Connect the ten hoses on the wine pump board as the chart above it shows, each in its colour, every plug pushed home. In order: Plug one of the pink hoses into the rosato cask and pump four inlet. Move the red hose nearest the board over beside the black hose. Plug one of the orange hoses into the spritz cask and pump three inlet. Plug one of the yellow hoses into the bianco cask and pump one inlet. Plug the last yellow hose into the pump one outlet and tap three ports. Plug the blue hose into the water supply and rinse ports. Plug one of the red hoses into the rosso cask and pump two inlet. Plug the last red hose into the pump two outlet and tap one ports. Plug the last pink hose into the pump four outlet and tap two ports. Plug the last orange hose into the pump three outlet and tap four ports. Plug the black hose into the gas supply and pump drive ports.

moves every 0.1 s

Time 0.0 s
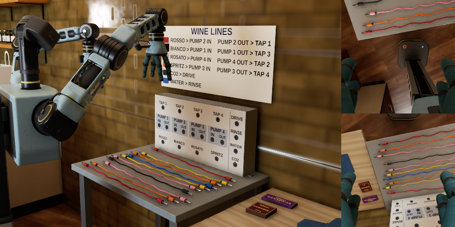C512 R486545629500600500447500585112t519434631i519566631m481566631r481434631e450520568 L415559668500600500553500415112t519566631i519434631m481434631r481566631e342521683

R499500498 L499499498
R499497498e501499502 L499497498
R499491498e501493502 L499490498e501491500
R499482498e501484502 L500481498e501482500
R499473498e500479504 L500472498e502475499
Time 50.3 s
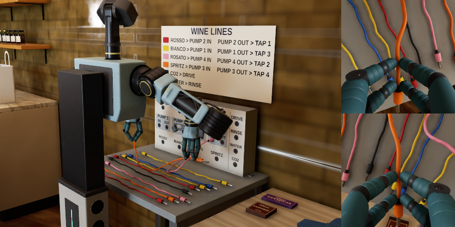C512 R522633651498600496539504592001t519492633i519510633m481510632r481491632e538580578 L455633721495600498405495470001t519508632i519491632m481491631r481509631e385588749

R511487519507477497500 L531484489501524498500e543502509
R512489518508477497500 L531485489501523498500e543496510
R513491517509477498500 L530486489501522498500e541492510
R514493516510477498500 L529487489501522498500e540489509
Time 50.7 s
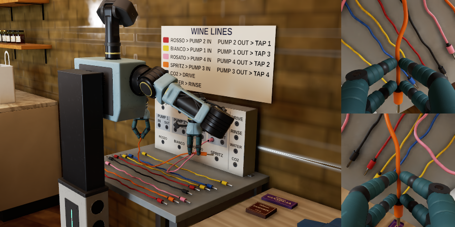C512 R527630658501600505513495599001t519492633i519510633m481510632r481491632e539580580 L465628717496600501400496495001t519508632i519491632m481491631r481509631e399588752

R514494514510478498500 L528488489500522499500t500487494i500518491m500515493r500484493e539487508
R514495513511479499500t500509496 L528489488500522499500t500488495i500516493m500514494r500486494e538485507
R515497512512479500500 L527489488500521499500t500489495i500515493m500512494r500487494e537483506
R515498512513479501500 L527490488500521498500t500490496i500513494m500511495r500489495e535482505
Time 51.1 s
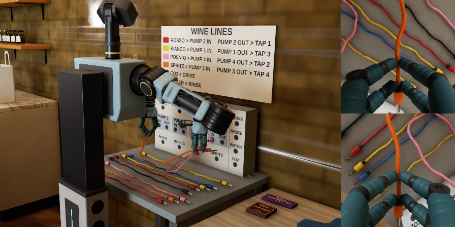C512 R532628662499599517488483598001t519492632i519510633m481510632r481491632e540576578 L475624714497600502402497520001t519508632i519491632m481491631r481510631e412583754

R515499512513479501500 L527490488500521498500t500492497i500511496m500508497r500491497e534481503
R515499512514479502500 L526491488500521498500t500491496i500512495m500509496r500491496e532485500
R516500512513479503500 L526491488500521498500
R517501512513480503500 L527492489500520498500t500492496i500511495
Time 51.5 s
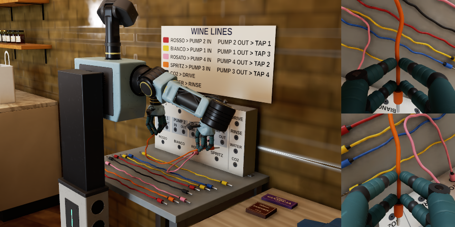C512 R536628666492595529469470590001t519492632i519510633m481510632r481491632e540572574 L483622710499600502409498541001t519508632i519491632m481491631r481510631e423578755

R517502513513480504500 L528492490500520498500t500492497m500508497
R516504514513480505500 L529493491500521498500
R515509517512479506500i500488495m500491496r500510496 L532495494501521498500
R513515521512480506500 L534499498501520498500
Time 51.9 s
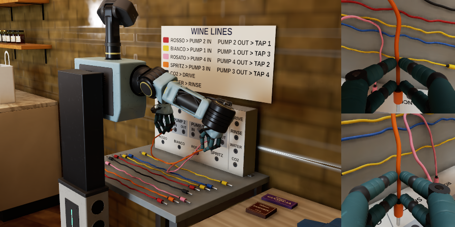C512 R542630672476589539450455573001t519492632i519510633m481510632r481491632e540574575 L494620707501600503423499563001t519508632i519490632m481491631r481510631e432576752

R507528525509484505500 L536507506500516498500i500512495m500509496
R500539528506489503500m500490496 L536515514500511499500t500490496i500514494m500511495r500489495
R493546527503494501500 L532521520500506499500t500489495i500515493m500513494r500487494
R489546525 L527522522i500517492m500514493r500486493
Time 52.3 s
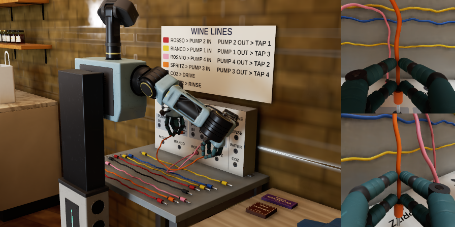C512 R543641680467585541443447563001t519492632i519510633m481510632r481491632e539584584 L505623711502600503431499572001t519507632i519490632m481491631r481510631e439575749

R487539520 L519519519t500487494i500519491m500516493r500484493
R488530515 L513515514t500486493i500520490m500517492r500483492
R492518509 L507510508
hold
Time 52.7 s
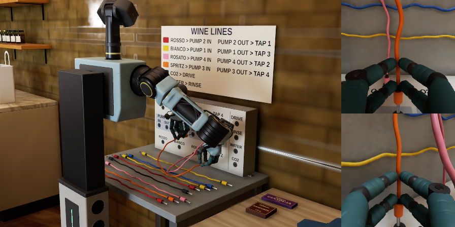C512 R540652686467585541443447563001t519492632i519510633m481510632r481491632e537591591 L511629716502600503431500573001t519507632i519491632m481491631r481509631e441576747

R497502501 Lt500490495i500515493m500512494r500487494
Lt500492497i500511496m500508497r500491497
Rm500491496
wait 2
Lr500491496
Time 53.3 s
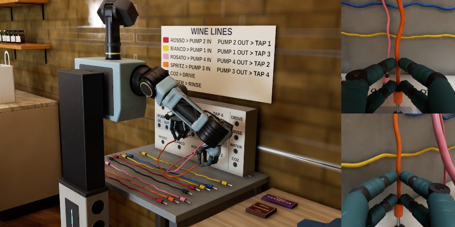C512 R540653686468585541443448563001t519492632i519510633m481510632r481492632e537591591 L511630716503600503431500573001t519508632i519490632m481490631r481509632e440576747

L498499501
L497499501
hold
hold
hold
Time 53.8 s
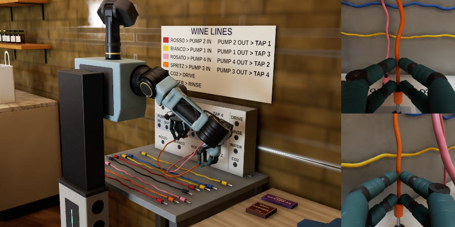C512 R540653686468585541443448563001t519492632i519510633m481510632r481492632e537591591 L511630716503600503431500573001t519508632i519490632m481490631r481509632e440576748

hold
R501497503501501500500 L502498502500502500500
R503496505 L505498505500503500500
R505497508501501501500 L507499507
R505500508 L507501508
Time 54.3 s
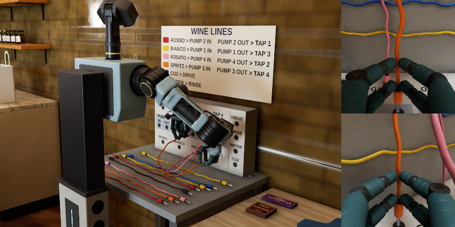C512 R541652687468585542443447563001t519492632i519510633m481510632r481492632e537591592 L513629718503600503433500574001t519508632i519490632m481490631r481509632e441576747

R506500508 L507501508
R505499507 L507500507
R504499505
L502499502
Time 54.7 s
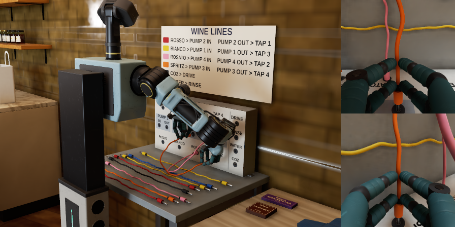C512 R543652690467584543444446563001t519492632i519510633m481510632r481492632e537592595 L515630720503600502433500574001t519508632i519490632m481490631r481509632e442575747

R500499501500501499500
L499499501
hold
hold
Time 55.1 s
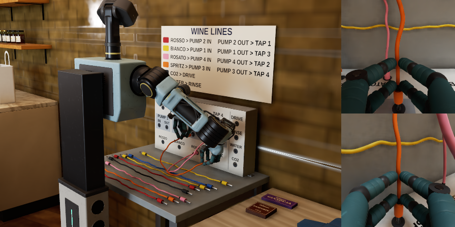C512 R543652690468584543444447563001t519492632i519510633m481510632r481492632e537592595 L515630720503600503433500574001t519508632i519490632m481490631r481509632e442575747

hold
R504500505m500490496 L503501504
R508501509 L508502509
R512502513 L512502513t500491496i500513495m500510496r500490496
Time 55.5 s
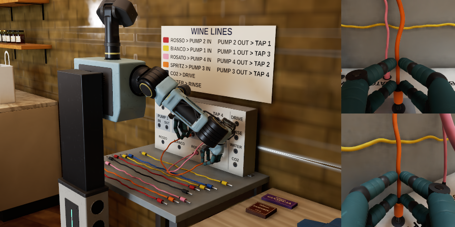C512 R544652691468585543444447563001t519492632i519510633m481510632r481491632e537592596 L516630721503600502433500575001t519508632i519490632m481491631r481509632e443575746

R514502516 L515502515t500490495i500514494m500511495r500489495
R514502517500500500500 L516502515t500491496i500512495m500510496r500490496
R515500517t500510496i500486494m500489496r500512495 L516502516i500514494m500511496r500489495
R516501517t500511495i500485493m500488495r500513494 L515503516t500490495i500515493m500512495r500487494
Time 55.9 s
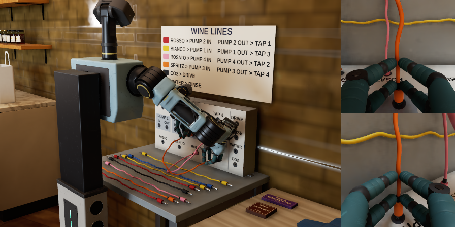C512 R546652693467585542444447563001t519492632i519509633m481510631r481491632e537593601 L519629723503600503433500575001t519508632i519491632m481491631r481510632e445574744

Ri500484492m500487494r500515493 L514504515t500489495i500516493m500513494r500486494
Rt500512494i500482491m500486493r500516492
Rt500513494i500481491m500484493r500517492 Lt500488494i500517492m500513494r500484493
Rt500514493i500480490m500483492r500519491 Lt500487494i500518491m500515493r500483492
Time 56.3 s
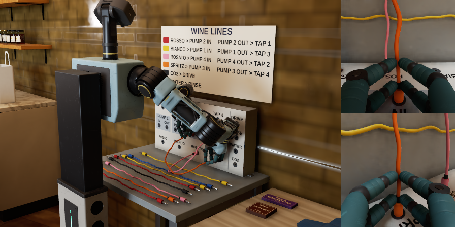C512 R547653694467585542444447563001t519493632i519509632m481509631r481491632e538593603 L520630724502600502433500575001t519508632i519491632m481492631r481510632e446574744

Lt500486493i500519490m500516492r500482491
Li500520490
R505501508t500512494i500482491m500485493r500517492 L506502507t500488494i500518491m500514493r500484492
R502500505t500504496i500491495m500493496r500508496 L503501504t500496496i500508495m500506496r500492496
R500499502500500500500t500495498i500502498m500503499r500498499 L500500501t500505498i500498498m500496499r500502499
R498497498t500493499i500507499m500506500r500494499 L498498499t500507499i500494499m500493500r500505500
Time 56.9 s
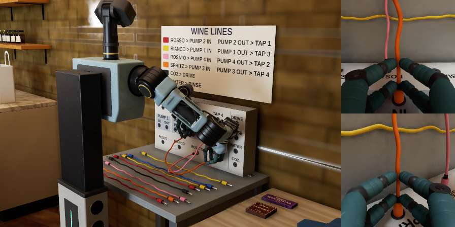C512 R547652694468585542444447563002t519491632i519509632m481509631r481490632e538593602 L520630724503600503433500574002t519509631i519491631m481491631r481511631e446574745

R496491491t499493500i500508500m500507501r500494500 L493491494t499508500i500492500m500492501r500506500
R493481481m500507501r500495500 L486480488499501501500t500505501i500494501m500493501e495492507
R488469470498500499500t500498500i500502500m500503500 L477471481499500501500m500497501
R483459462495500498500r500499500 L469466476499499502500r500501500
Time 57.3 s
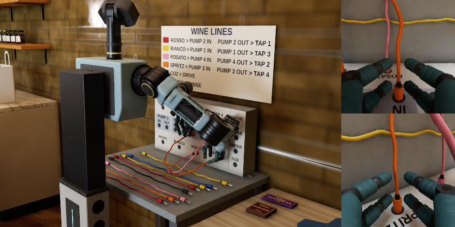C512 R546648690468585542444447564016t518484631i519516631m481517631r481484631e538590595 L517625722502600502433500575016t519516631i519484631m481483631r481516631e444573747

R480455460492503497500m500499500r500501500 L461472479498495502500t500499500m500501500r500499500
R479455460490508496500 L453482488498490502500
R479459464489514495500 L447494498498484502500
R479464467489518495500 L445502506499481502500
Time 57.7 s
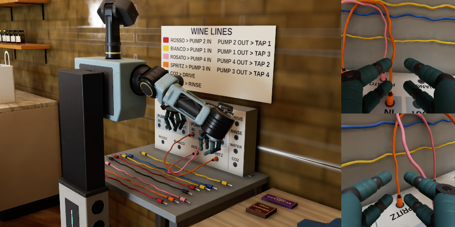C512 R541633677475590536447456573016t519484631i519516631m481516631r481484631e540580582 L504618716501600501427501568015t519515631i519484631m481484631r481516631e436573752

R480470471489520495500 L445507511499479502500
R482474473489521496500 L447508513499478501500
R484479475489521496500 L448508514500477501500
R486484476489521497500 L448507514500477501500
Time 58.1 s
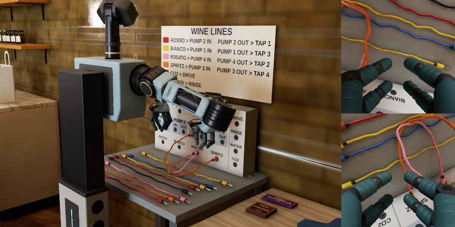C512 R535624667488595529464469588016t519484631i519516631m481516631r481485631e540572575 L486620720501600500413501548015t519515631i519484631m481484631r481515631e420575757

R487489478489521497500 L448505515500477501500
R488493478489521498500 L448503515499478501500
R489497479489522498500 L448502515500478501500
R489501479488522499500 L448504515500478501500
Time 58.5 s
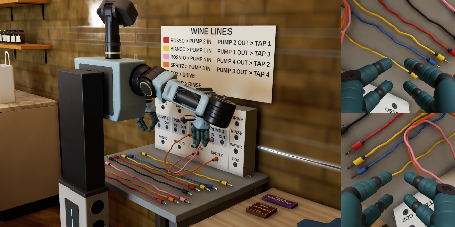C512 R532622661496598521482479596016t519484631i519516631m481516631r481485631e540569573 L472622724501600500404501528015t519515631i519484631m481484631r481515631e401574759

R490507479488522500500 L448508516500477501500
R490513479488521500500 L449514516500478501500
R491519480489520501500 L452519515500479501500
R491522481490518501500 L457522513500481501500
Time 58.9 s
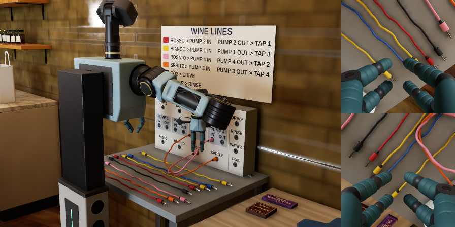C512 R529624654500600508507492599016t519484631i519516631m481516631r481485631e540571574 L455625730501600500400501503015t519515631i519484631m481484631r481515631e382568757

R494519485493513501500 L467518510500486501500
R496512491496508500500 L480511506500492501500
hold
hold
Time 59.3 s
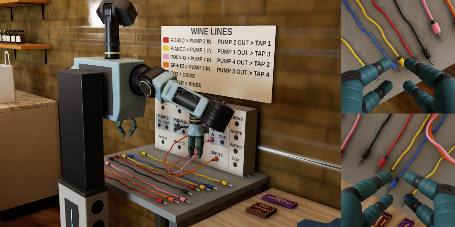C512 R527630649500600500522500598016t519484631i519516631m481516631r481485631e539573574 L445630733500600500401500487015t519515631i519484631m481484631r481515631e373563755

hold
hold
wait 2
L500500498
hold
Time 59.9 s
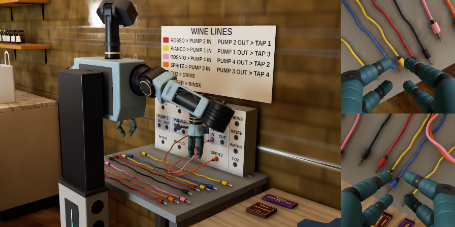C512 R527630649500600500522500598016t519484631i519516631m481516631r481485631e539573574 L445630733500600500401500487015t519515631i519484631m481484631r481515631e373563755

hold
hold
hold
R508504498500505500500 L504504505500495500500
R518510498500510500500 L508509511500490500500
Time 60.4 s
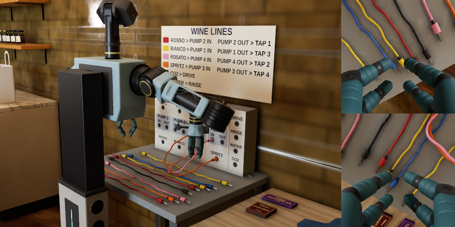C512 R527631649500600500523500597016t519484631i519516631m481516631r481485631e539573574 L446631733500600500401500486015t519515631i519484631m481484631r481515631e373564755

R528515498500516500500 L513515518500485499500
R534518498500519500500 L516517522500483499500
R537517498500521500500 L518517525500481499500
R539515497500522500500 L518515525500480500500e515510504
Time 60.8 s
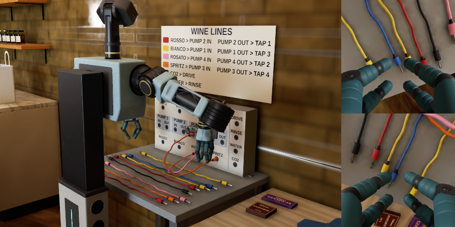C512 R536635649499600500539500592016t519484631i519516631m481516631r481485631e539572573 L450635739500600500404500471015t519515631i519484631m481484631r481515631e377567756

R539512497500522500500e502499502 L518512525500480500500e516508504
R539512497500522499500 L518511526500480500500
R539515497500522499500 L518514526501480499500
R538520497500522499500 L518519526501480499500
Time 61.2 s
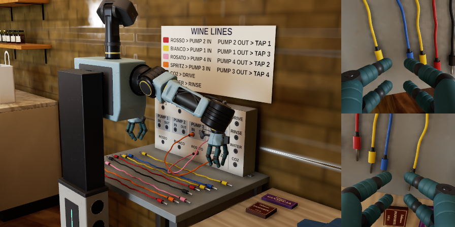C512 R551641648499600500563501578016t519484631i519516631m481516631r481485631e539573574 L457640749500600499415499448015t519515631i519484631m481484631r481515631e382570757

R535524497500520499500 L516524523501482499500
R529525498500516499500 L512525519500485500500
R518519498500510499500 L507519512
hold
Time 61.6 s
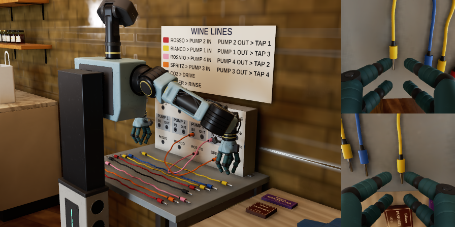C512 R562649648499600500577501564016t519484631i519516631m481516631r481485631e539577577 L462648756500600499426499433015t519515631i519484631m481484631r481515631e387575757

L500503501501499499500
R499500499
hold
hold
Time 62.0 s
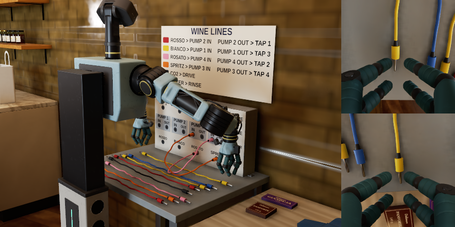C512 R562649648499600500578501563016t519484631i519516631m481516631r481485631e539577577 L462649756500600500426500432015t519515631i519484631m481484631r481515631e387575757

R495504507500498500500 L506505494
R489509514500497500500 L512510489500501500500
R483514521501495499500 L519515483501502500500
R480517523501495499500 L521518480501502500500
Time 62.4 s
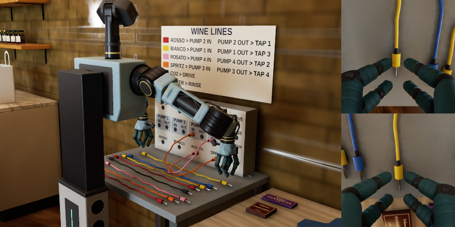C512 R560652651500600500576501565016t519484631i519516631m481516631r481485631e539580580 L465652754500600500426500433015t519515631i519484631m481484631r481515631e391578756

R479518523 L521519479
R481518520 L517519481
R486519514500499500500 L512519485
R491519508 L507519490
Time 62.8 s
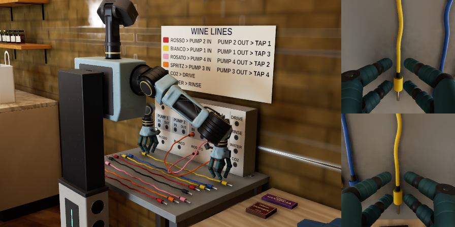C512 R554658658500600500574500567016t519484631i519516631m481516631r481485631e537587585 L472658747500600500425500434015t519515631i519484631m481484631r481515631e398583754

R495517504 L503516495
R497513501 L501513498
R498508500
hold
